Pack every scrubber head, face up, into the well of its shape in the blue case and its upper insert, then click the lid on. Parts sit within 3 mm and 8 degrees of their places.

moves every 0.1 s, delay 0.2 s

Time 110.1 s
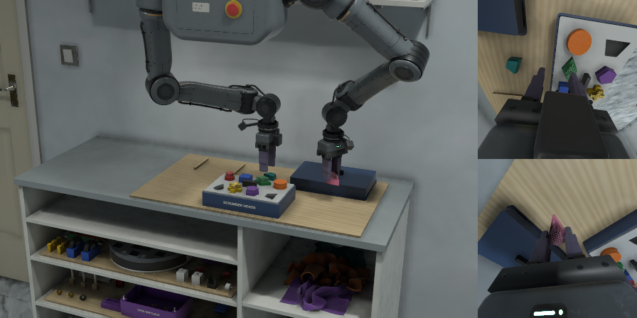C520 R573704773500600500424500435030e618597724 L522704791500600500455500410048e438629773

R439500500499462500500e472519536 L462500548500510501500
R440500499500462500500e469517537 L462501548501509501500
R441500500500462500500e464516537 L464500548501508500500
R440500500500462500500e459515537 L464500548500507500500
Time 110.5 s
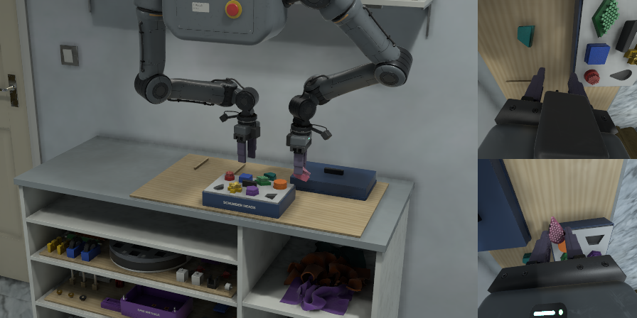C520 R543700773500600500481500402031e605606741 L503704815500600499441500420048e430628777

R440500500500462500500 L467500543500506500500
R441500499500462500500 L472500535500504500500
R440500499500462500500 L481501524500503501500
R441499500500462500500 L489502515
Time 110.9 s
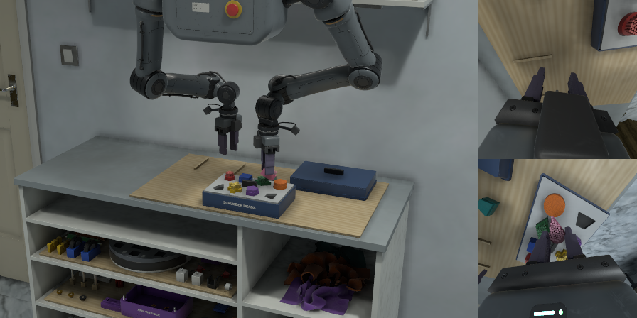C520 R517701773500600500539500408031e585612757 L487704835501600500432500426048e426626785

R446499500500464500500 L495502506500501500500
R453501499500468500500 L498501502
R466506499500476500500
R477510500499484501500
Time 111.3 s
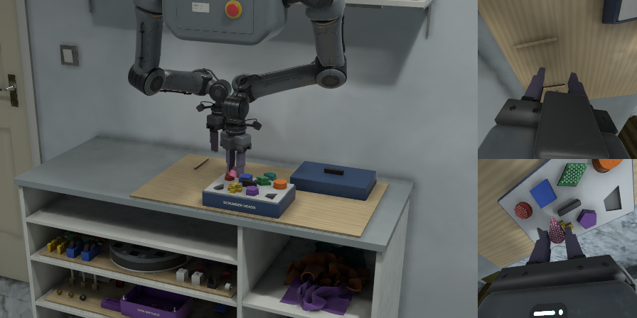C520 R494701773500600500579500439031e567613766 L483704840500600500431500428048e425625788

R489515500500492501500
R496517500
R500514500500500500500
R500508500
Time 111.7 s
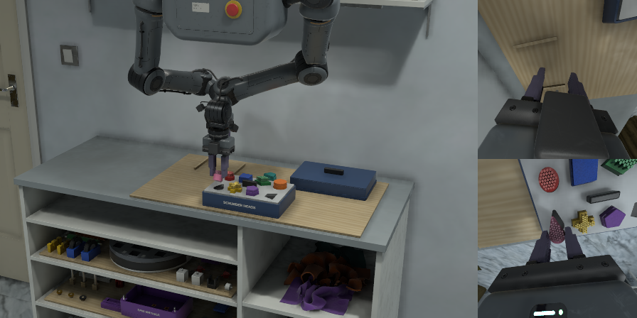C520 R483706773500600500593500462031e554612769 L483705841500600500431500428048e425625788

R500504500
hold
hold
hold
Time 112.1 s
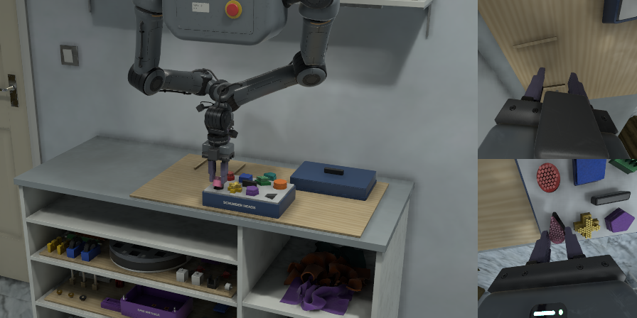C520 R483709772500600500593500462031e554612769 L483705840500600500431500428048e425625788

hold
hold
hold
Re502503496
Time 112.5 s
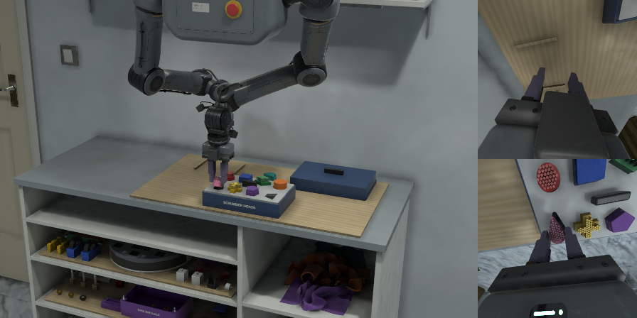C520 R483709772500600500593500462031e554612769 L483705840500600500431500428048e425625788

Re505511485
Re506516476
Re506517473
Re504515472
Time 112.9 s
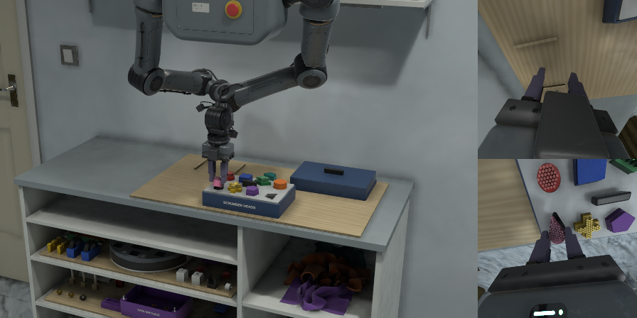C520 R483709773500600500593500462031e555615766 L483705841500600500431500428048e425625788

R500500500e503514472
Re502512474
R500499500503501499500
R501498500506501497500e504503493
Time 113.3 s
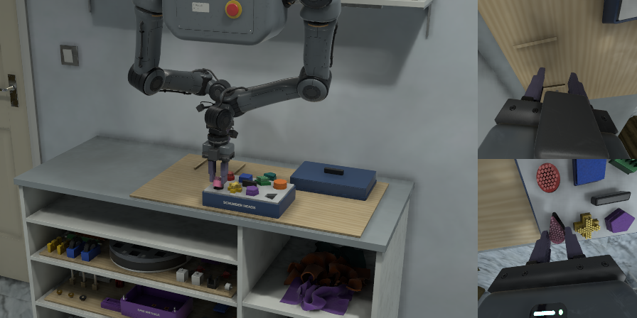C520 R483709773500600500593500462031e556623751 L483705840500600500431500428048e425625788

R501497501511502495500
R500497500514503494500
R500499500515504493500
R500501500516504493500
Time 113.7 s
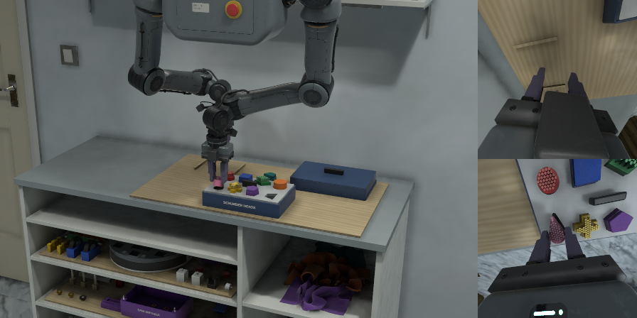C520 R483708773504600509592500460031e557623749 L483705841500600500431500428048e425625788

R499502499515503493500
R500503500514503493500
R500502501511502494500
R500502501507501496500
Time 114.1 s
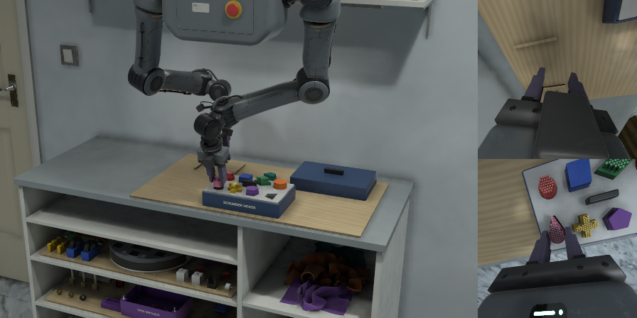C520 R483709772516594531590500455031e554622754 L483705840500600500431500428048e425625788

R500501500504501498500
hold
hold
R500500500
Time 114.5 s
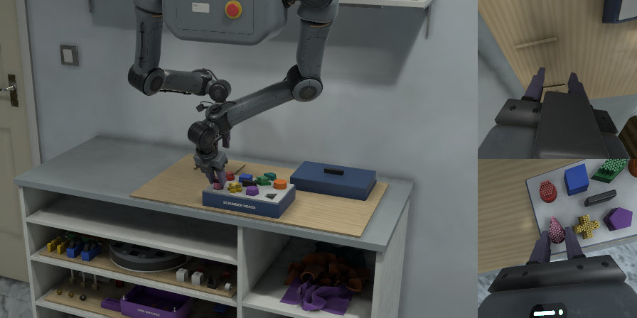C520 R483710773522588542588500453031e549621755 L483705840500600500431500428048e425625788

hold
hold
hold
hold
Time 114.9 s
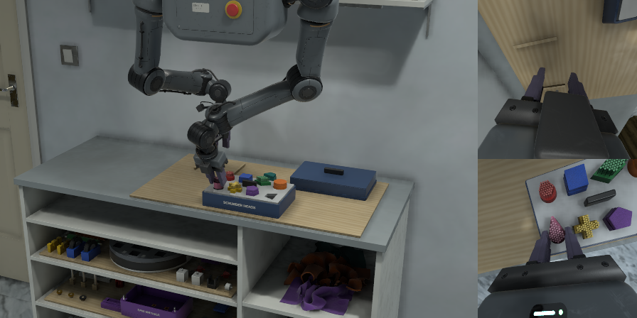C520 R483710773522588542588500453031e549621755 L483705840500600500431500428048e425625788

R500501500
R500502500
R500502500
R500502500
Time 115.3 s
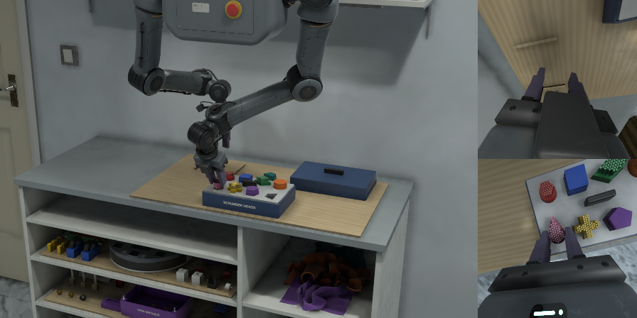C520 R483710773522588542588500453031e548621755 L483705840500600500431500428048e425625788

R500502500
R500502500
R500503500
R500504500
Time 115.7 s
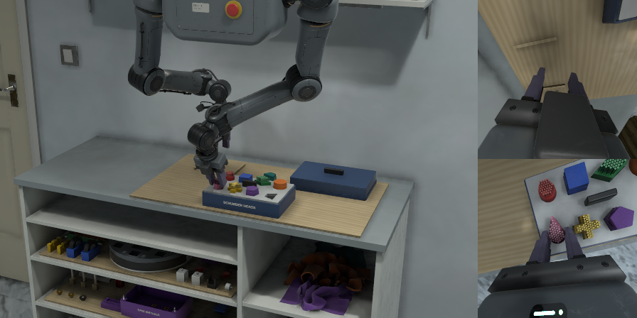C520 R483711773522588542588500453031e548621756 L483705840500600500431500428048e425625788

R500504500
R500504500
R500503500
hold
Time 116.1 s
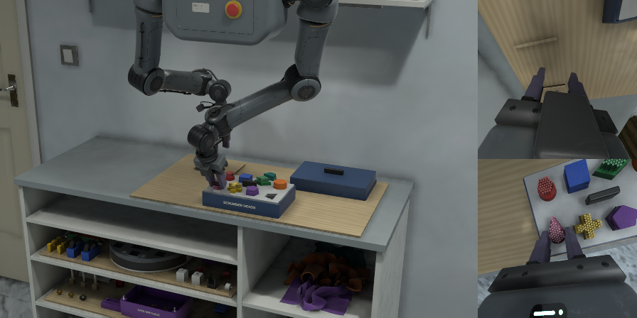C520 R483712773522588542588500453031e547620756 L483705840500600500431500428048e425625788

hold
R500502499500500501510
R500502499500500501504
hold
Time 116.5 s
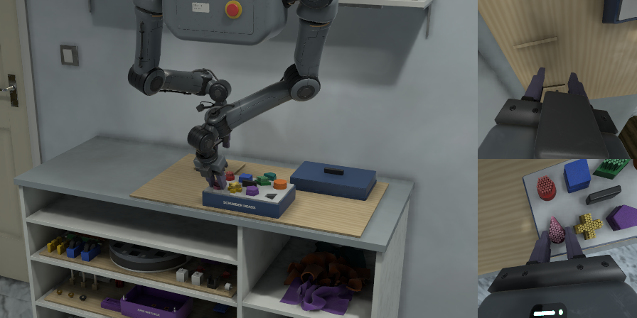C520 R483713773523588542588500453031e547620756 L483705840500600500431500428048e425625788

hold
hold
hold
R500495500
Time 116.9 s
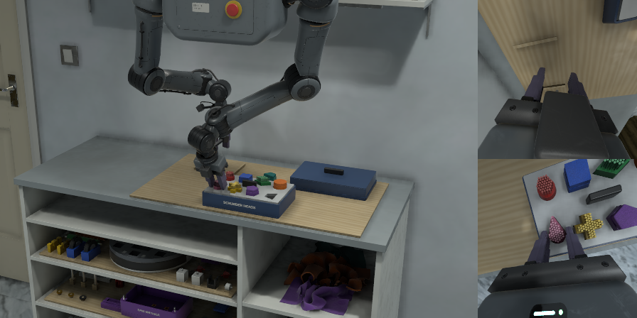C520 R483713773522588542588501453035e547620756 L483705840500600500431500428048e425625788

R500484500
R504473501499502500495
R511465503498504500500
R525470509498508501500
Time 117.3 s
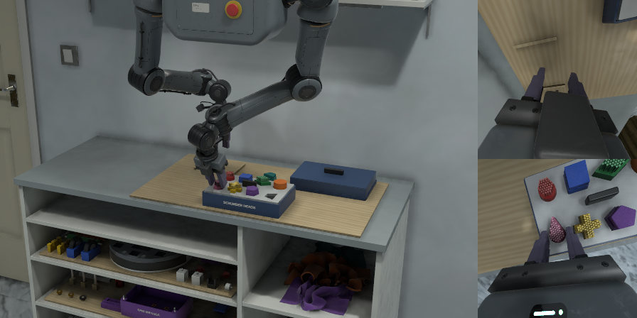C520 R483710773522588542588501453035e549621756 L483705840500600500431500428048e425625788

R540485516497513502500
R551496519496518503500
R556500520495522505500
R557501520494525506500 L504500498
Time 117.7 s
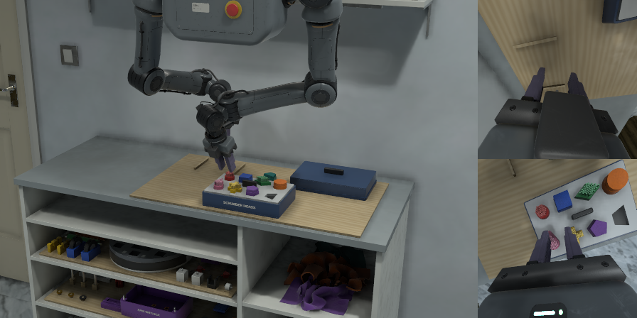C520 R496698778525591534580500440030e567624745 L483705840500600500431500428048e425625788

R557501521495525506500 L510500496
R557501521496525506500 L520500491
R557500522497525507500 L533500486
R556500521497525508500 L544500481
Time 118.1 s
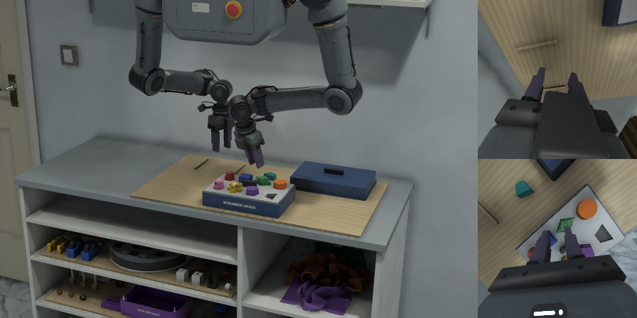C520 R522698787526595516552500415030e577625728 L486705839500600500431500428048e428626788

R556500522498525508500 L549500479
R555500523499526508500 L551502479
R555499523500526507500 L551505479
R555500523501525507500 L547512480
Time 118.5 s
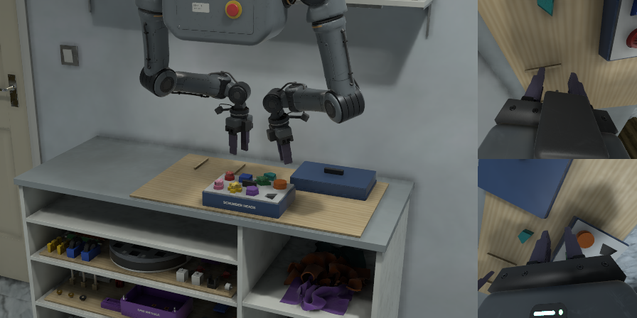C520 R546699796517598503516500401030e570628718 L506705831500600500431500428048e440626789

R555500523501524507500 L541522482
R551499523501521507500 L530523488
R544499521502517505500 L519516493
R534499517502512503500 L509510496
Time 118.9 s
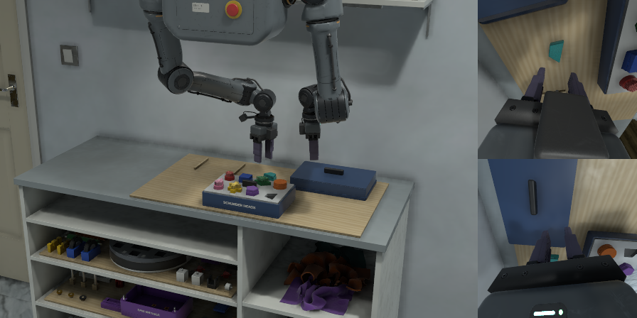C520 R571699806506600498478499402030e563629724 L526712823499600500431499428048e453623793

R523499511501508502500 L503504498
R511499507501504501500
hold
hold
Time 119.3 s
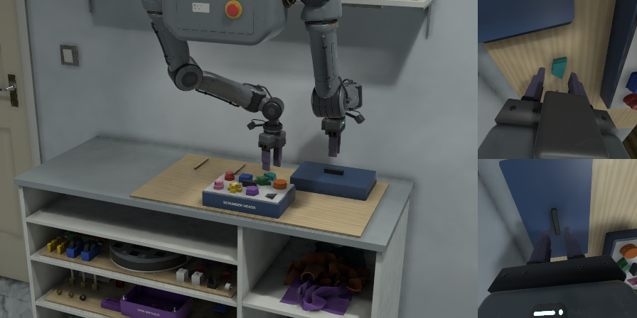C520 R584699812500600499463499407030e565628730 L529715821500600500431500428048e456623794

R500500500
hold
hold
hold
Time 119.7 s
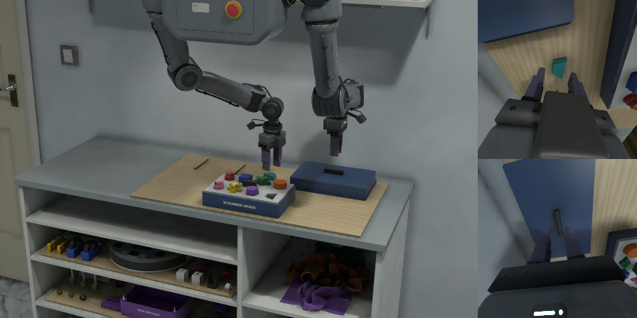C520 R585699812500600500462500407030e565628731 L529715821500600500431500428048e456623793

L500505499
L499510498500499500500
L499514498
L500516499
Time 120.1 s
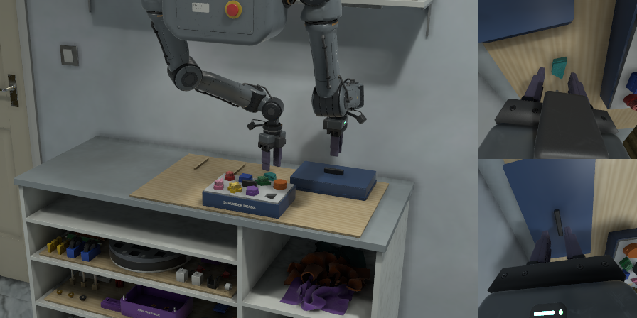C520 R585699812500600500462500407030e566628731 L529716821500600500431500428048e456623794

L501514500
L500511500500500500460
L500507500500500500460
L500503500500500500460
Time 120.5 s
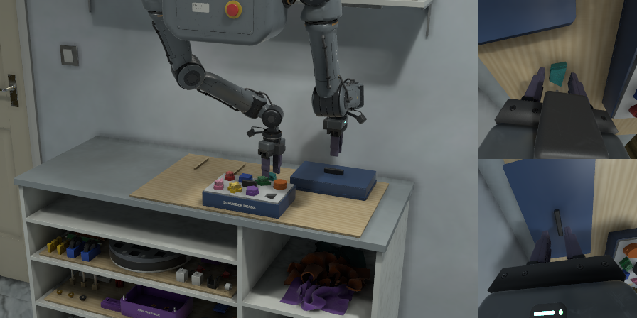C520 R585699812500600500462500407030e566628731 L529723821500600500431500427048e459621794

L500501500500500500460
hold
hold
hold
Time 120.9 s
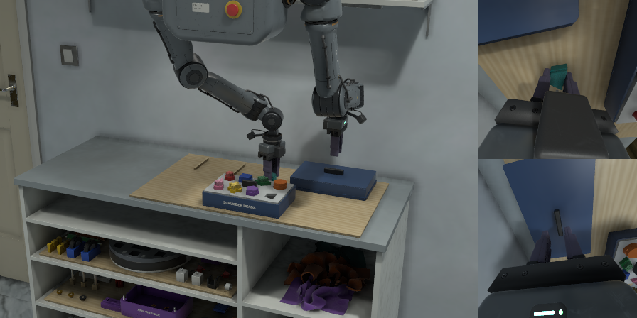C520 R585699812500600500462500407030e566628731 L529724821500600500431500427029e460621795

hold
L500490499
L500477497500497500500
L500462490500490500500
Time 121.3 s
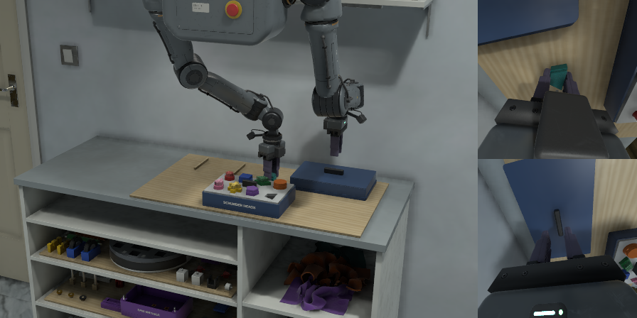C520 R585699812500600500462500407030e566628731 L529724820500600499431499427029e459622794

L499453482500481500500
L497458471500472500500
L496469462500466501500
L497483455500463501500
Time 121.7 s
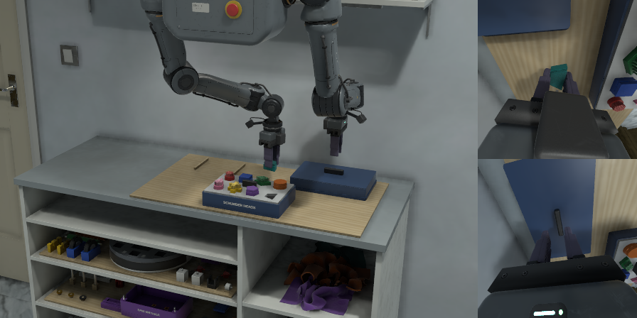C520 R585699812500600500462500407030e566628731 L529707815501600500448500414029e450627782

L498494452500462500500
L497500452500462500500
L497501452500462500500
L498500452500462500500
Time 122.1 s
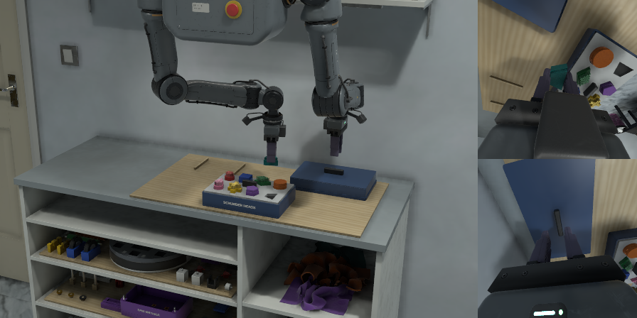C520 R585699812500600500462500407030e566628731 L527700795500600500502500400029e442630769

L498500453500463500500
L497500454500463499500
L497500457500464499500
L498500463499466500500
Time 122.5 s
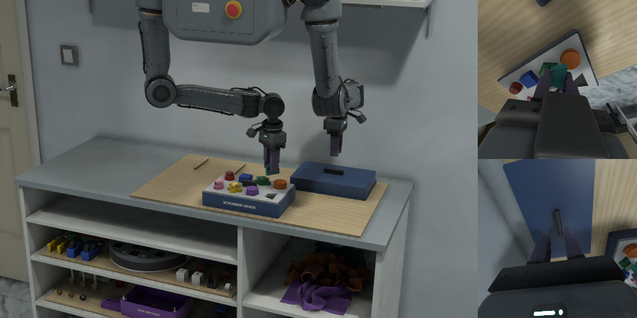C520 R585699812500600500462500407030e566628731 L527700776500600500551500414029e438630765

L499501471499470500500
L499506480500479500500
L499512488500487500500
L500516495500494500500
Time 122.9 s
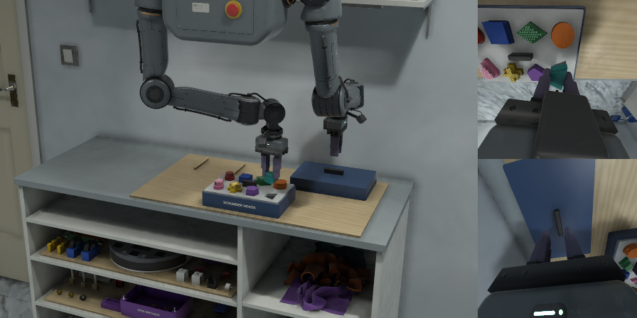C520 R585699812500600500462500407030e566628731 L525701759500600500589500454029e437630762

L500517498
L500513500
L500508500
hold
